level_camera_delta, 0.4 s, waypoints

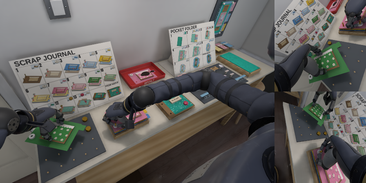R -63 548 354, 0 100 0, -97 0 25, 7, tips 18 31 107, 18 61 108, 6 44 68, -10 41 60, -22 41 54. L -283 504 301, 0 100 0, -8 0 -100, 57, tips 14 -11 125, 24 -81 126, 7 -85 125, -10 -43 56, -22 -41 51. Base. Camera 598, 4 69 72, 100 -6 0

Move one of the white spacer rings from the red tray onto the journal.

R500504500500500500493t500502498i501496498m500500500r501500499l500500500 L500500500500500500486t503470494i498515498m499515497r500500500l500500500 B500500500
